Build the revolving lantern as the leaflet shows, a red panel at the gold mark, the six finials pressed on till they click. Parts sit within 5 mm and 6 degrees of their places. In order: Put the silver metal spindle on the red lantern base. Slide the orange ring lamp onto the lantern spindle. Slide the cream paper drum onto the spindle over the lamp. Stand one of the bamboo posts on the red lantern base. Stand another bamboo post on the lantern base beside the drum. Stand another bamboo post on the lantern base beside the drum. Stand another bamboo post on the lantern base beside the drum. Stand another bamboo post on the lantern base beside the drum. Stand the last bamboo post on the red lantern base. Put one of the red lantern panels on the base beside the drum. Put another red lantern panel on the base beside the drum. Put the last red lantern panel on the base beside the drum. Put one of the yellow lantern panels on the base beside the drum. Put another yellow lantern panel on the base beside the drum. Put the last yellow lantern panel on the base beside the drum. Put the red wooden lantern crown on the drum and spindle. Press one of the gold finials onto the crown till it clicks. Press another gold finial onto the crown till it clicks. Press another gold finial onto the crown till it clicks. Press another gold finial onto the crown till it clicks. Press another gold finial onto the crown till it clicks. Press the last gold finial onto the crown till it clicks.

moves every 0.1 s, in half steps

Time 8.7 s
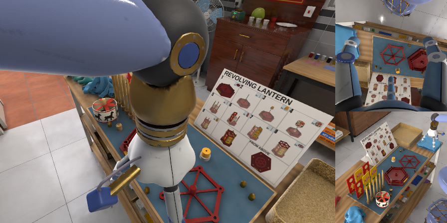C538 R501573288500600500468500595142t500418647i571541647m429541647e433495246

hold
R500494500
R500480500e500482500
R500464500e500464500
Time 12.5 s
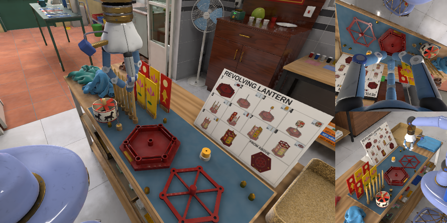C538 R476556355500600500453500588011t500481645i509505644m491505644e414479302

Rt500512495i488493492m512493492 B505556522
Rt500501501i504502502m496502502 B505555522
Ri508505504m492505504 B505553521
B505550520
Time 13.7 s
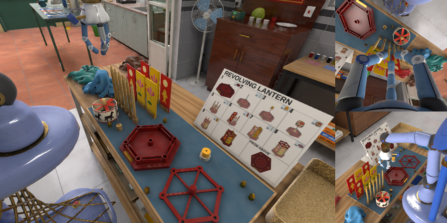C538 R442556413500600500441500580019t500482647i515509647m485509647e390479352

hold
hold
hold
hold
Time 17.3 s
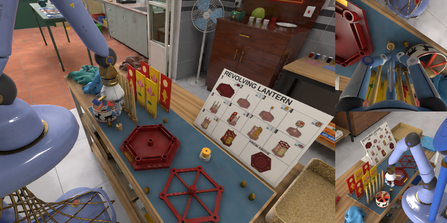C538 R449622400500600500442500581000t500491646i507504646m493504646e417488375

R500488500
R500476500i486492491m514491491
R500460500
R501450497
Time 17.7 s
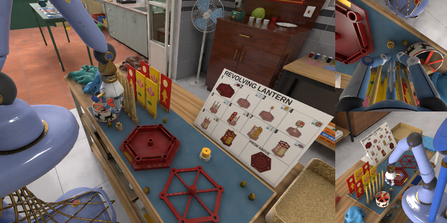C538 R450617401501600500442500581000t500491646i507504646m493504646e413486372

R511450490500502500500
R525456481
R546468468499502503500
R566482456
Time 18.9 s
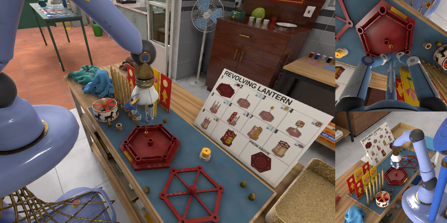C538 R486609376499600500445499584000t500491646i507504646m493504646e428490363

R519504488
hold
hold
hold
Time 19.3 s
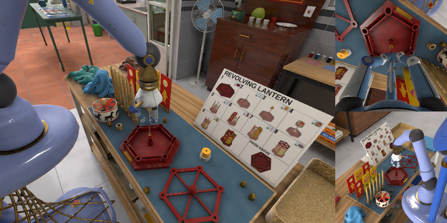C538 R488609374499600500445500584000t500491646i507504646m493504646e429491362

hold
hold
R500500500504500499500t500511494m514490490
R501500497506500498500
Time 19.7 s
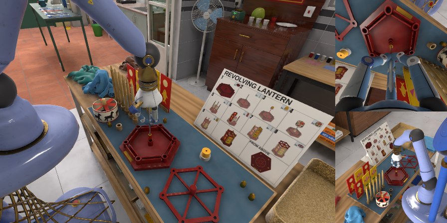C538 R488609375500600502445499584000t500491646i507504646m493504646e429491362

R501504497506500498500
R500508500
R500512500
R500512500
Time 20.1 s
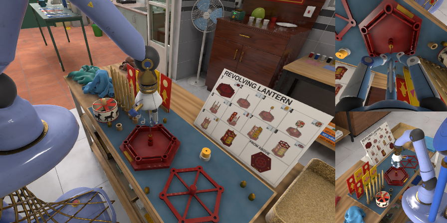C538 R488611374501600503445498584000t500491646i507504646m493504646e430492361

R500512500
R498510501
R500510500
R500510500
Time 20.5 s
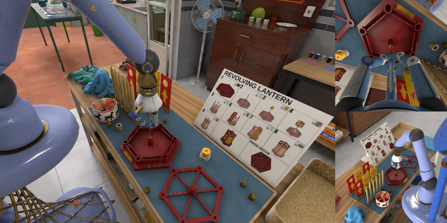C538 R488614374501600503445498584000t500491646i507504646m493504646e431493361

R500512500
R500512500
R500510500
R500510500
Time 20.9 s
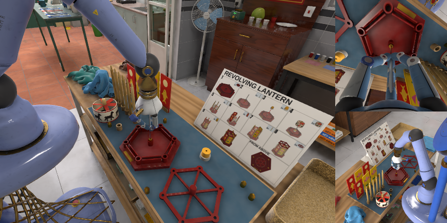C538 R488616374501600503445498584000t500491646i507504646m493504646e433494362

R500510500
R500510500
R500506500
hold
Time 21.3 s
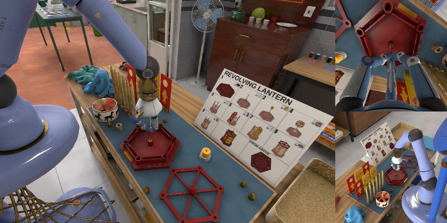C538 R488618374501600503445498584001t500491647i508504647m493504647e434494362

hold
Rt500506498i492496496m507495496
Rt500501500i499500500m501500500
Rt500499500i501500500m499500500
Rt500499499i501501499m499501499
Rt500498499i502501499m498501499
Rt500498500
Rt500498500i502501500m498501500
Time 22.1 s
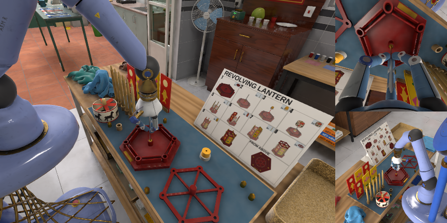C538 R488618374501600503445498584007t500488646i510505646m491506646e434494362

Rm498501500
R500492500t500495500i505503500m495503500
R500476500
R500450500e470480504
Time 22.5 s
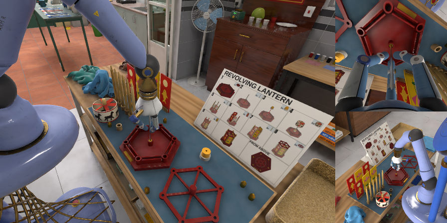C538 R488616374501600503445498584015t500484646i514507646m487508646e433493362

R500422500e453472498
R502420493498506501500t500494501i505503501m495503501
R508444480499514503500t500489500i509506500m490505500
R525476467501522502500t500486500i512508500m487507500
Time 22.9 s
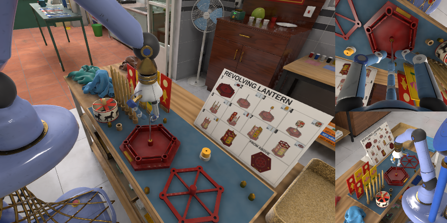C538 R489601373501600503449498586028t500478647i519510646m482511647e425489360

R544504454501530502500
R561522455498534501500
R575534465498536501500m498501500
R582540480498536501500
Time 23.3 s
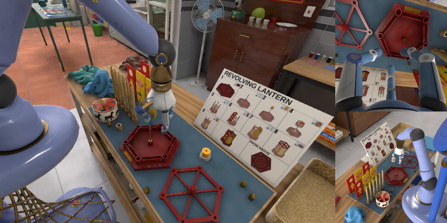C538 R501605364500600502471498596049t500468646i528516646m472516646e435495360

R584542487498536501500
R584542494497536499500
R585542496497536499500
R585544498497536499500
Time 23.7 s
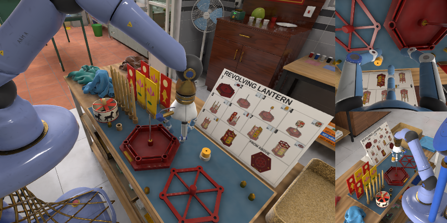C538 R519614363499600501497499600049t500468646i528517646m472516646e450509363

R584544498499536498500
R582542499499536498500
R582540499499534498500
R571536500499530496500
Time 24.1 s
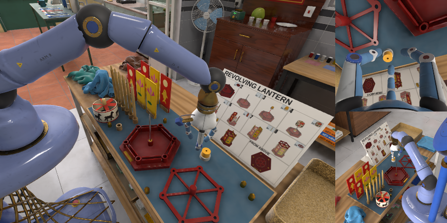C538 R536622362499600500523501597049t500468646i528517646m472516646e462528364

R554528499499522496500
R532516500501514497500
hold
hold
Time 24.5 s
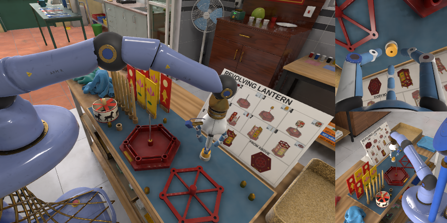C538 R544627362499600500534500594049t500468646i528517646m472516646e467540362

hold
hold
R503518501
R503536501
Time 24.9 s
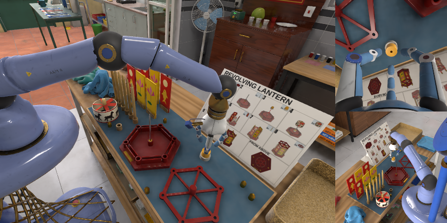C538 R544628363500600500534500594049t500468646i528517646m472516646e467540362

R501544502499500498500
R500542500t500503500i498499500m502499500
R500532500t500505500i496498500m504498500
R500522500
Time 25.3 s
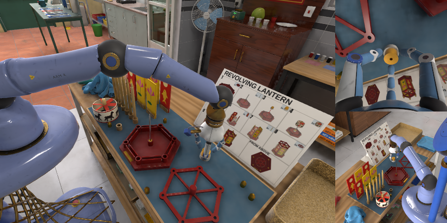C538 R544637363501600500534500594045t500470646i526516646m474515646e468545362

R500510500t500505500i496497500m504498500
Rt500505500i497497500m504498500
Rt500505500i496497500m504498500
R500500500t500505500i496498500m504498500
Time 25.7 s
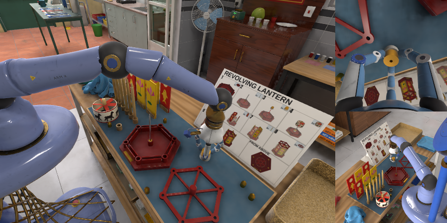C538 R544638363501600500534500594034t500476647i522512646m478513646e468545362

Rt500505500i496498500m504498500
Rt500499500i500501500m504497500
Rt500504498i495497498m504497498
Rt500508496i490494495m509495495
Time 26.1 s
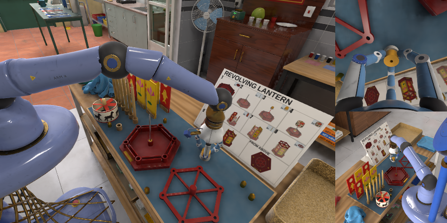C538 R545638363501600500534500594030t500478646i521512646m480511647e468545362

R500498500
R500490500i491495496
R500478500
R499466498
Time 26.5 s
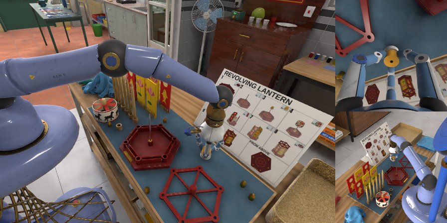C538 R545635363501600500534500594028t500479646i520511646m481511646e468544362

R496454499
R482436504498506501500
R463424510499512503500
R442420515501516502500e454402527
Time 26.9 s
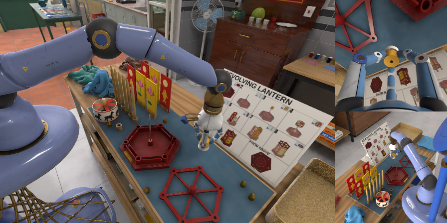C538 R539621364501600500539500592028t500479646i520511646m481511646e464532364

R426424518500516500500t500509497i489493496m511494496
R416428521501516502500t500510496i488493494m512494495
R412430520501516502500i487492494m513493494
R412434520499516503500
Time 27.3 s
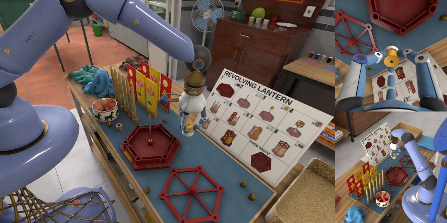C538 R522606368502600500550499587028t500479646i520511646m481511646e449510369

R412434520499516503500
R410436521499516504500
R408440521501516504500
R406450522501516504500
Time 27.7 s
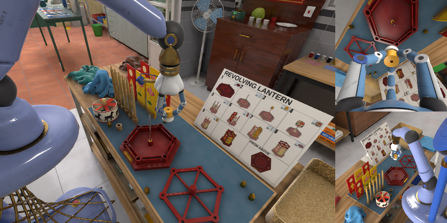C538 R503593372501600500560499580028t500479646i520511646m481511646e432494369

R408464521499516503500
R424484518499512503500
R447500513499508503500
R475506506
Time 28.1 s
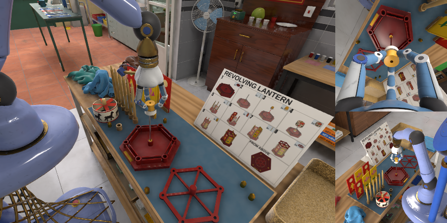C538 R489590375501600500566500575028t500479646i520511646m481511646e418487367

hold
hold
R500498500501500502500
hold
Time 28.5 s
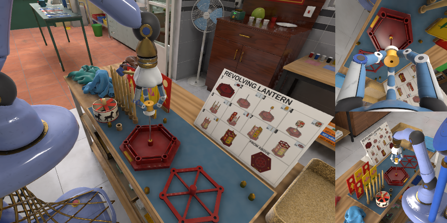C538 R488591375500600500566500575028t500479646i520511646m481511646e418487367

hold
R501500496t500509497i488493495m511494496
R500504494t500507497i491495496m508495496
R501518496t500505498i492496497m507496497
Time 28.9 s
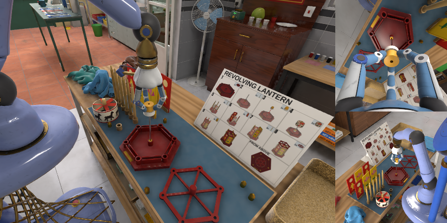C538 R488591374500600500566500575028t500479646i520511646m481511646e418487367

R500534500i494496497m506497497
R501552502t500504499i495497498m505498498
R500566500
R500574500t500503499m504498499
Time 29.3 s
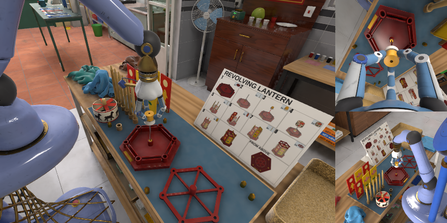C538 R488604374499600500566501575029t500479647i520511646m480512646e423490370

R500572500499500498500i496497499
R499560503486500494500
R497548505472500490500e503526566
R496538508465500488500i496498498m504498499e490530585
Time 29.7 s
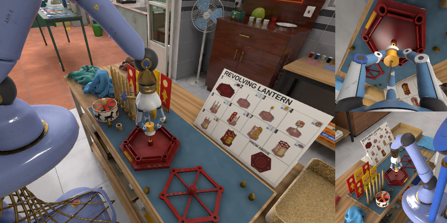C538 R488616374504599487566508575029t500479647i521511647m480512646e428495378

R498532507464500486500
R498526507462500487500
R498526507462500487500
R498526507462500487500m505498498
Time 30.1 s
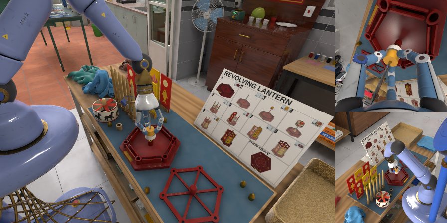C538 R488622375513591462567520571030t500478647i520511645m479512647e424504396

R497524505465500488500
R499520503476500491500i498499500
R500518500
R501514496
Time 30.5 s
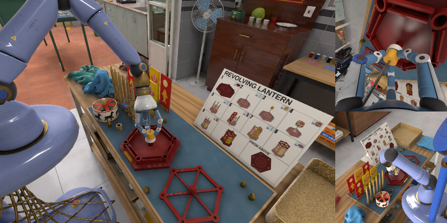C538 R488625376517585450569526568031t500478647i520511645m478512648e420513408

R501510496
Ri498500501m506497497
hold
hold
R500500500500500500500
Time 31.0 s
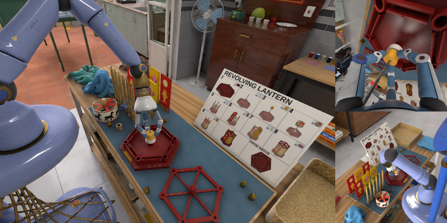C538 R488626376517585450569526568031t500478647i520511645m478513647e421513409

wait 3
Rt500503499m505497498
Rt500501499i499500500m502499499
Rt500499500i501500500m499500500
Rt500499500i501501500m499501500
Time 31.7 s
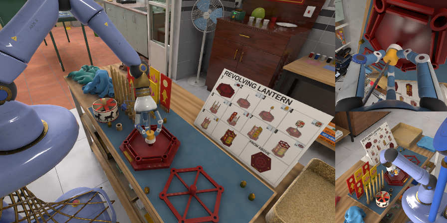C538 R488626376517585451569526568032t500477647i520511645m477513647e421513408

Rt500498500i502501500m499501500
Rt500498500i503502501m498501500
Rt500498500i504502501m498501500
hold
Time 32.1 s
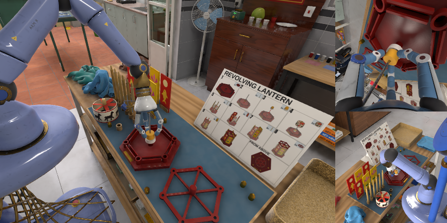C538 R488626376517585450569526568036t500474647i521511645m475514647e420513409

Ri504503501
R501494497t500493499i510506501m496502499
R501486497498500501500i512508502m497502499
R501468497t500495500i512508502
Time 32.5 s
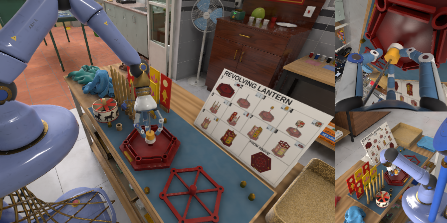C538 R488624375517585450569526568048t500469646i528516646m473516647e420512408

R500450500t500502500i502502501m502499500
R494442513501498502500t500505500i492495500m504498500
R486444530504494505500t500505500i490494500m504498500
R463452541509494508500t500505500i490494500m505498500
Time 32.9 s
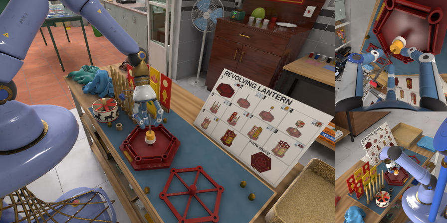C538 R486613379517586451567526570042t500472646i527515647m475514647e415505404

R437464546516494510500t500504500i495497500m504497500
R416480546522496510500t500501499i498499499m502499499
R406490547526500510500t500504499i496497498m505497498
R406498554528502510500t500501500i499499500m501499500
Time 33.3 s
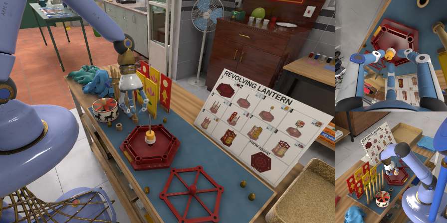C538 R470608389513593465563520575033t500476646i521512646m479512646e405494394

R411502562528502510500t500503500i496498499m503498499
R416506571528502510500
R417506575528504510500t500499501i501501501m499501501
R422508576526504510500i502501501e479488481
